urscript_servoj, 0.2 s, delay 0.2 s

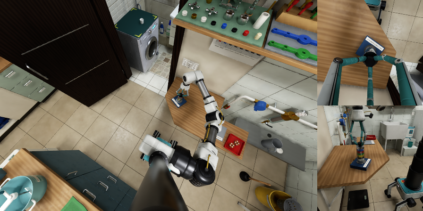R joints 67 8 -64 65 -121 99 161, 587 64 962, 0 0 -100, 37 93 0, 25, tips 0 -19 198, 16 9 198, -16 10 198. Torso joints 464. Base. Camera 30 22 1963, 31 18 -93, 48 -88 0
servoj([1.1675, 0.1401, -1.1118, 1.1384, -2.1128, 1.7294, 2.8061])
rq_move(218)
set_thumb([0.000, -0.019, 0.198])
set_index([0.016, 0.009, 0.198])
set_middle([-0.016, 0.010, 0.198])
set_torso([0.464])
set_base([0.000, 0.000, 0.0000])

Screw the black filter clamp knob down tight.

servoj([1.1684, 0.1384, -1.1098, 1.1363, -2.1164, 1.7319, 2.8344])
rq_move(255)
set_thumb([0.000, -0.012, 0.196])
set_index([0.006, 0.004, 0.195])
set_middle([-0.007, 0.003, 0.195])
set_base([0.000, 0.000, 0.0001])
